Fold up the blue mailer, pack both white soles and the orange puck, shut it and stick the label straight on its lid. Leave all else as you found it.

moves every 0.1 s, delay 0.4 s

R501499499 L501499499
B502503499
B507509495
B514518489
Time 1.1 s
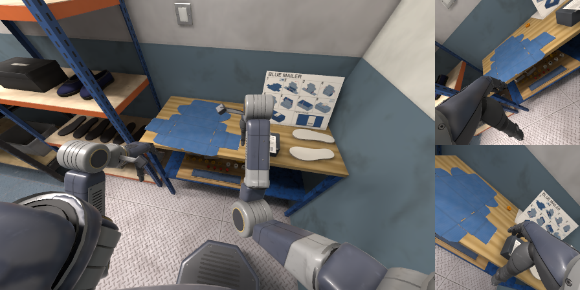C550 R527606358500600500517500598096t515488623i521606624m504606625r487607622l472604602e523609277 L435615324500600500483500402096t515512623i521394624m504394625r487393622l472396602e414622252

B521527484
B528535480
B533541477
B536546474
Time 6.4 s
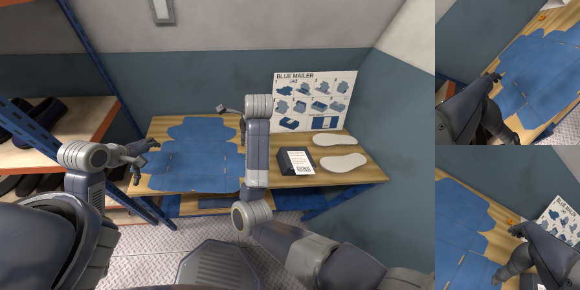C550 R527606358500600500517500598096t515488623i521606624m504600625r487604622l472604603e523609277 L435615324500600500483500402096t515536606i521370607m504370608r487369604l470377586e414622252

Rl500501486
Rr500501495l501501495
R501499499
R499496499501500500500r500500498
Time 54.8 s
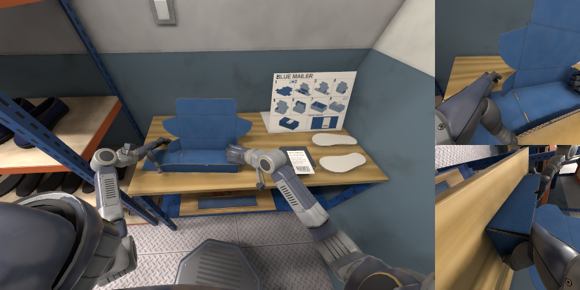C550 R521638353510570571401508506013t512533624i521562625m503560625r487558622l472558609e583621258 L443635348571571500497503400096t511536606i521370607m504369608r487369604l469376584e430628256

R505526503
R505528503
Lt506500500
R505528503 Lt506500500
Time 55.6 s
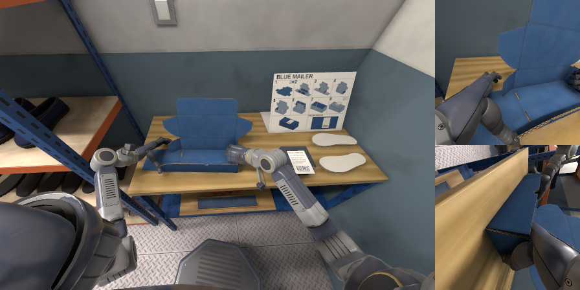C550 R521638353510570570400508506013t512533623i521562625m503560625r487558622l472558609e584621258 L443635349570571500496503400096t514537606i521370607m504369608r487369604l469376584e430628256

R505531504 Lt507499501
hold
R502502503500500500500 L502501503500500500500
hold
hold
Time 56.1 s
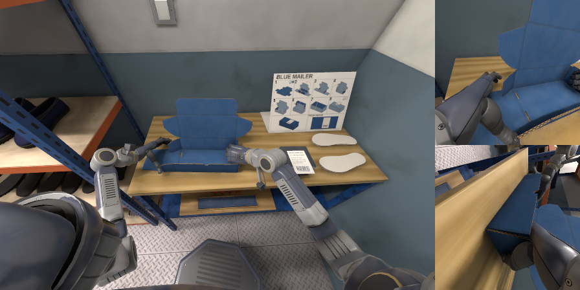C550 R521638353510571570400508506013t512533624i521562625m503560625r487558622l472558609e584621259 L443635349570571500496504400096t514537606i521370607m504369608r487369604l469376584e429628256

hold
Lt502499501
R499506498
R500521498505501499500 Lt501499500
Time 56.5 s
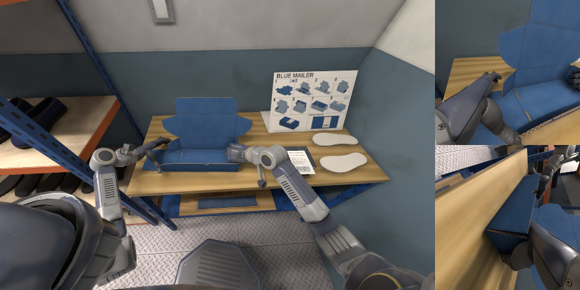C550 R521638352509573568400507505013t513533624i521562625m503561626r487558622l472558609e584619259 L442635348570571499495503400096t518537606i521370607m504369608r487369604l469376584e428628254

R501536497509501498500 Lt501499500
R501539496 L501501500t500499500
R501500504503500501500 L501501502500500500500
hold
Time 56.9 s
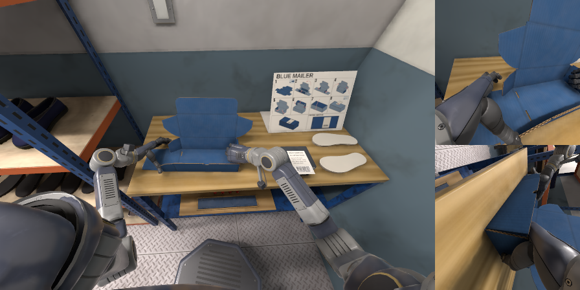C550 R521638352509571570400507505014t513533624i521562625m504561625r487558622l472558609e583620258 L442635348570571500495504400096t518536607i521370607m504369608r487369604l469376584e429628254

Lt499500500
hold
R500501498
R500505499 Lt499501500
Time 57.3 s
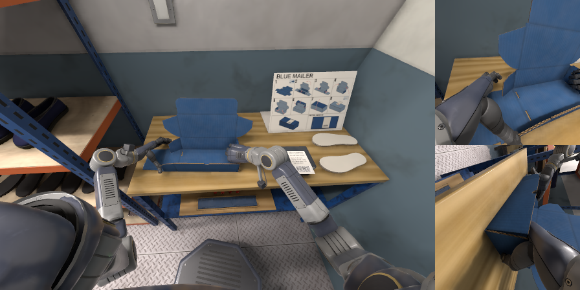C550 R521638352509573568400507506013t514533624i521562625m504560625r487558622l472558609e583620259 L442635348570571499495504400096t517536606i521370607m504369608r487369604l469376584e428628254

R501523498504500498500
R501540497506499497500
R501545497505499496500
R500500504503500501500 L502501502
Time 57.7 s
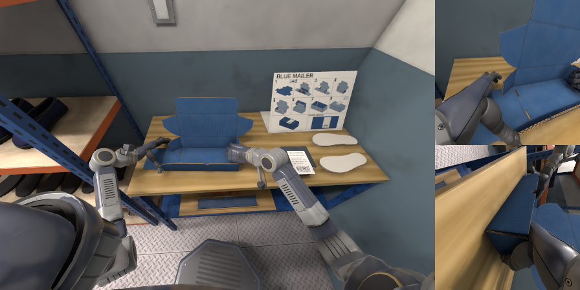C550 R521637353509571570400506507013t514533624i521562625m504560625r487558622l472558609e583621257 L442634348570571500495504400096t516536606i521370607m504369608r487369604l469376584e429628254

hold
hold
R501500497
hold
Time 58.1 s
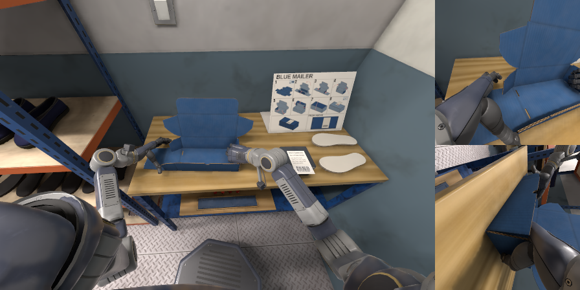C550 R522638353510572568401507507013t513533624i521561625m504560625r487558622l472558609e583621258 L443635348570571500496504400096t515537606i521370607m504369608r487369604l469376584e429628255

R501501498503499500500t502518494i499491497m501494498r501497499
R501500497505498499500t504531487i499484494m501490496r501495498
R501498495506498498500t506539479i499479491m501488494r501494498
R501499495505498498500t506538479
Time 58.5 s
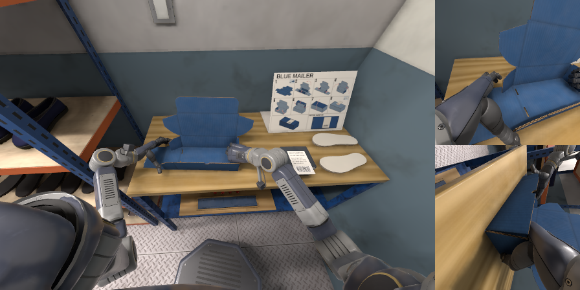C550 R522637353510570570400506508013t514533624i521561625m504560625r487558622l472558609e583621257 L443634348570571500496504400096t515537606i521370607m504369608r487369604l469376584e429628254

hold
R500502499r500494498
Ri499480491m500488494
hold
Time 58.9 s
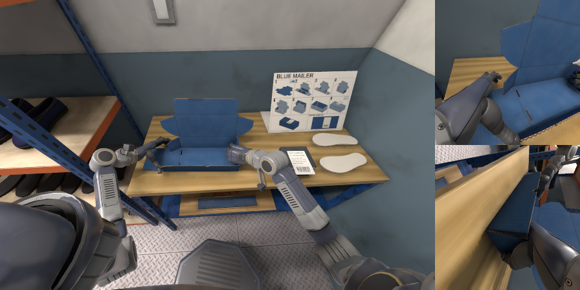C550 R522637352510567574401508506008t514536623i521559625m504559625r488557622l472558609e582622254 L442635348570571500496504400096t515537606i521370607m504369608r487369604l469376584e429628254

R500503499
hold
hold
R500507500t506533482i503482492m502490495
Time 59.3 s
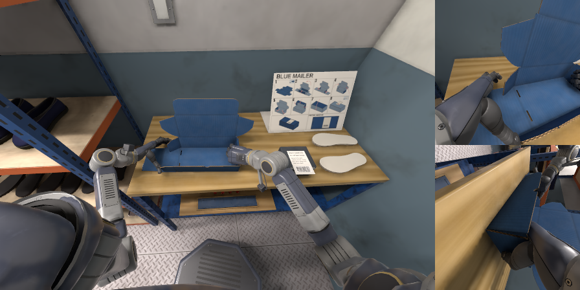C550 R522636352510566574401509506007t514536623i518559624m503558625r487557622l472558609e582622254 L442634348570571500496504400096t515537606i521370607m504369608r487369604l469376584e429628254

R500511500t504526488i503486495m502492497r501495498
R500515499t505522490i502489496m501494497r501496499
R501519499t504519493i500491497m500495498r501497499
R501522499t503517494i500493497
R501524499t503516495i500493498m500496498
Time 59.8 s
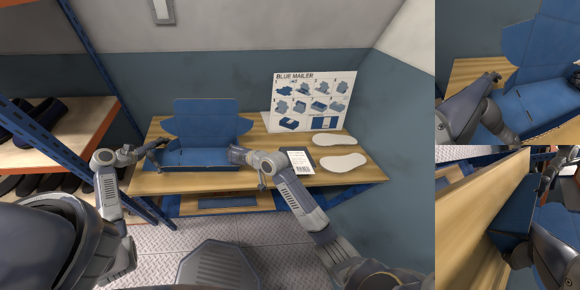C550 R522637352510566574401508506007t514536623i519559624m504558625r487557622l472558609e582622254 L442635348570571500496504400096t515537606i521370607m504369608r487369604l469376584e429628255

R501524499t503514495i501494498
R501524499505499499500r500497499
Rt503513496i500495498
R501523498 L501499501
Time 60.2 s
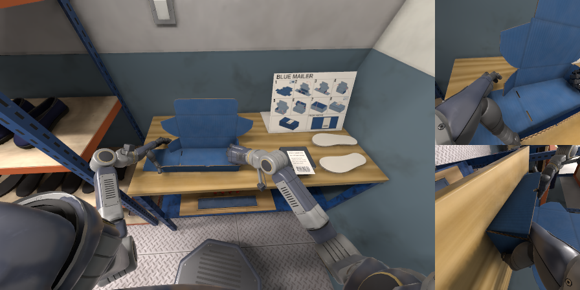C550 R522638353510568572400508506009t513535623i520559624m504559625r487557622l472558609e582622256 L443635348570571500496504400096t515537606i521370607m504369608r487369604l469376584e429628255

Rt503512497m501496499
hold
R501523498
R501525498
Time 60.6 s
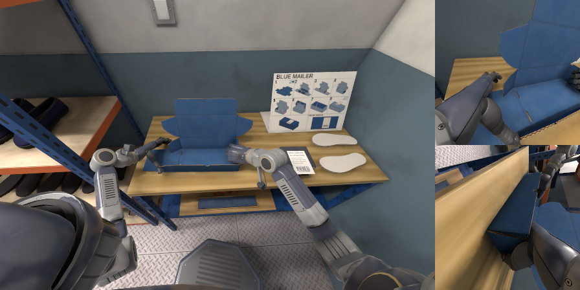C550 R522638353510570570400508506010t513534623i520559624m504559625r487557622l472558609e583621257 L443635348570571500496504400096t515537606i521370607m504369608r487369604l469376584e429628255

R501528498t503512496m500497498
R501529498i500495499
hold
R501501501500500500500
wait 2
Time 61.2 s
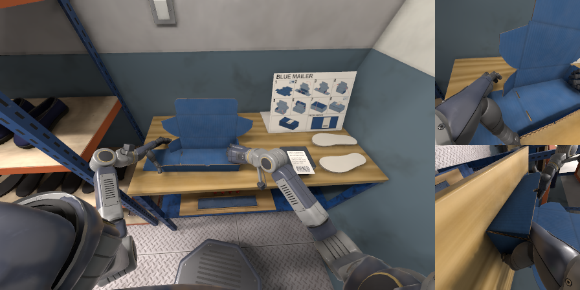C550 R522638353510571570400508506010t513534623i520559624m504559625r487557622l472558609e583621257 L443634348570571500496504400096t515537606i521370607m504369608r487369604l469376584e429628255

hold
hold
R500498498508499500500t502516495i500493498m500496499
R499496497511499500500t504529487i500486494m500492497r501496498
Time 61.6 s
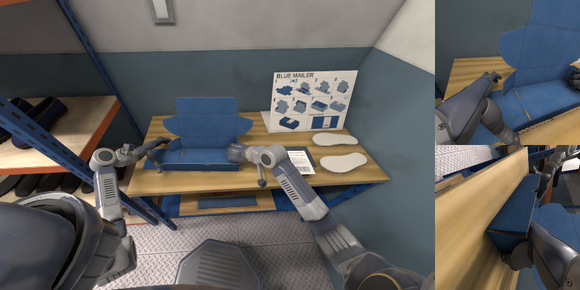C550 R521638352510574566401508506011t514534623i520560625m504559625r487557622l472558609e583619259 L442634348570571500496504400096t515537606i521370607m504369608r487369604l469376584e428628254

R499497498509499500500t505538479i499480491m500489495r501494498
Rt505538479
Ri500481492m501489495r501494498l500499500
R500502500
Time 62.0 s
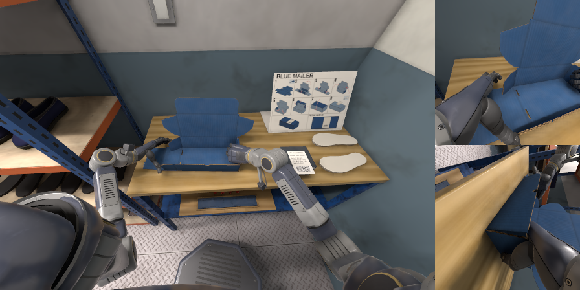C550 R522637352510569572401508506010t514534623i521559625m504558625r487557622l472558609e582621256 L442634348570571500496504400096t515537606i521370607m504369608r487369604l469376584e429628254

Rr501493497
R500504499i494484492
R500507499
R500511499
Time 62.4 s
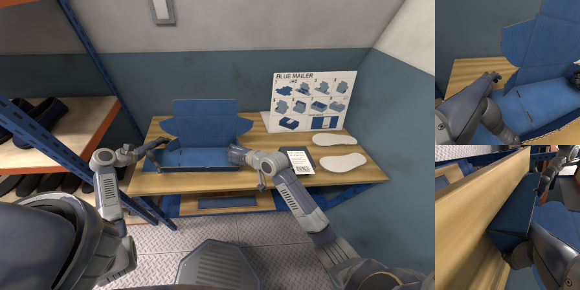C550 R522636352510565575401508506005t514537623i523556624m504557624r488556622l472557609e581623253 L442634348570571500496504400096t515537606i521370607m504369608r487369604l469376584e429628255

R499515500t506537479i501483492r500495498
R499518500
R500520500
R500520499
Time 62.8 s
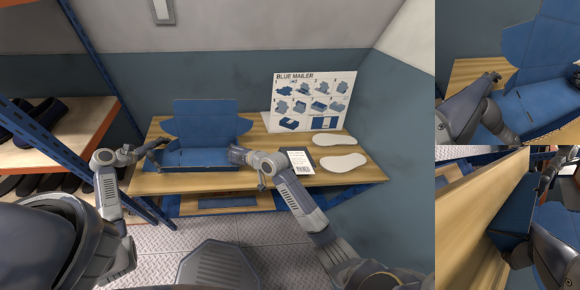C550 R522637352510566575401508507003t514537623i518555623m504555624r488555621l472557609e581623253 L442634348570571500496504400096t515537606i521370607m504369608r487369604l469376584e429628255

R500520499i495485493r501495498
hold
hold
hold
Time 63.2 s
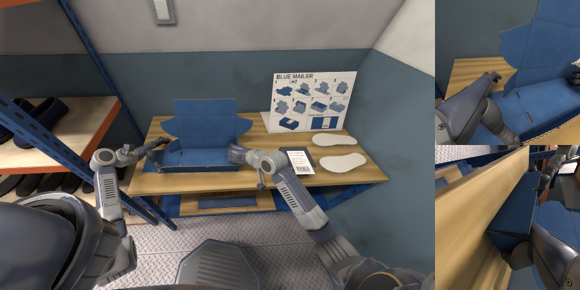C550 R522637353510568573401507507003t515536623i525554623m504555624r487555621l472557609e582622255 L443635348570571500496504400096t515537606i521370607m504369608r487369604l469376584e429628255

Rt506535482i500485493m500492496
R500519501t505529487i500489495m500494497r501496499
R500521501t504524490i501491497m500495498r501497499 Lt500499500
R501523501t504521491i501493497m501496498
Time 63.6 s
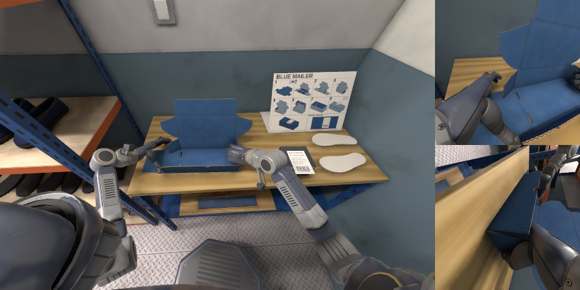C550 R522638353511569572401508507003t514537623i520555623m504556624r487555621l472557609e582622256 L443634348570571500495504400096t515537606i521370607m504369608r487369604l469376584e429628255

R501524501t504519493i500494498m501496499
R500526501t503518494i499495498m501496499r500497499
Rt503516494m500497499
R501526501508498499500t503516495
Rt503515495i500496499 Lt500501500
hold
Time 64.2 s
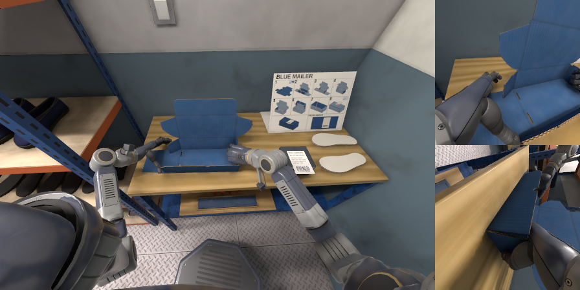C550 R522638353511569571401508507004t514536623i521555624m504556624r488556622l472557609e582622257 L443634348570571500495504400096t515536606i521370607m504369608r487369604l469376584e429628256

Lt501501500
Lt501500500
R501524501t502511497i500497499m500498499r500498499
R501514500t501504499i500499500m500499500r500499500
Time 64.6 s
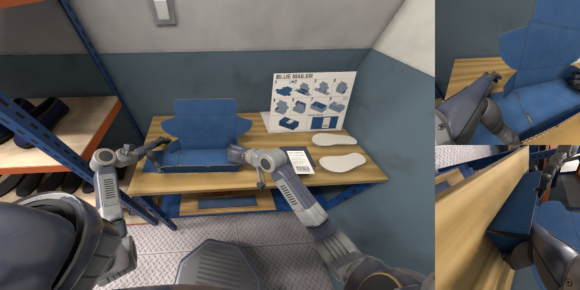C550 R522638353511570570401508507005t514536623i520556624m504556624r487556622l472557609e582622258 L443634348570571500496504400096t515536606i521370607m504369608r487369604l469376584e429628256

R501504500t500499500i500501500m500501500r500501500l500501500
R501499503t500498500i500502500m500502500r500502500l500503500
R501496507t500497500i500503500m500503500r500504500l500504500
R501497507t500497500i500503500m500503500r500504500l500504500
R500498505m500503500
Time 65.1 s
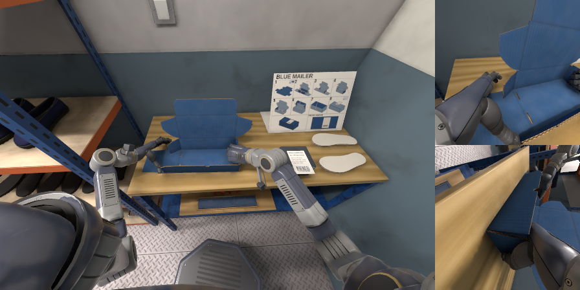C550 R522638352511571570401509506006t513535623i521556624m504556624r487556622l472557609e582621257 L443634348570571500496504400096t515537606i521370607m504369608r487369604l469376584e429628255

R500499503
Ri500500499
hold
Rt500500499i500499499
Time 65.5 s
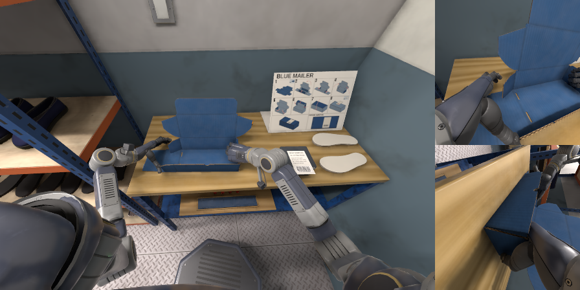C550 R522636354510567574401509506014t514531624i521561625m504560625r487560622l472560609e582621256 L442634348570571500495504400096t515537606i521370607m504369608r487369604l469376584e428628254

R500501501t501498501i500503501m500497501r500495500l501495500
R501500503501498500500i500504501m500496500r500494500l500494500
R502499506501496500500m500501500r500497500l500496500
R502499506501497500500t502516495i500493498m500498498r501502500l500503500
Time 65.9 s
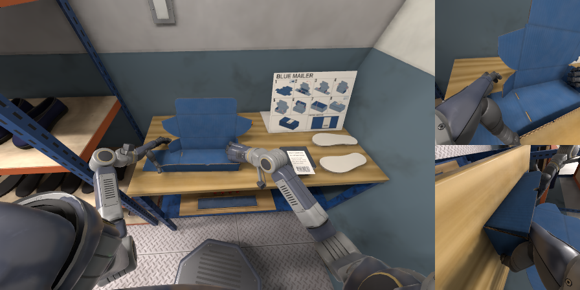C550 R522636355510565575401508506017t514530624i521563624m504562625r487561622l472562609e582622256 L442634348570571500496504400096t515537606i521370607m504369608r487369604l469376584e429628254

R501500502t504533487i499484495m500494497
Rt505539480i499479492m501488495r500501499
Rt504530484m501488495r500495498
Rt504529484i499483493m501486494r501491496l500498500
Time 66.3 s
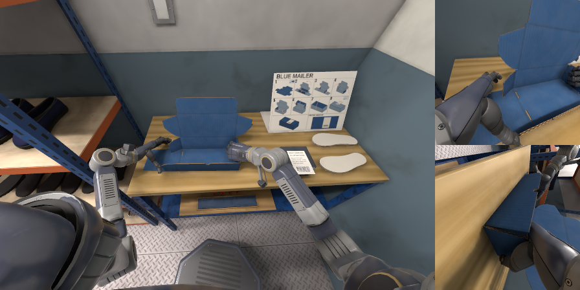C550 R522636356508565576400508503020t515528624i521566625m504560625r487557622l472556609e583621257 L442634348570571500496504400096t515537606i521370607m504369608r487369604l469376584e429628255

hold
Rt504530483
Rt504531483r500494498
hold
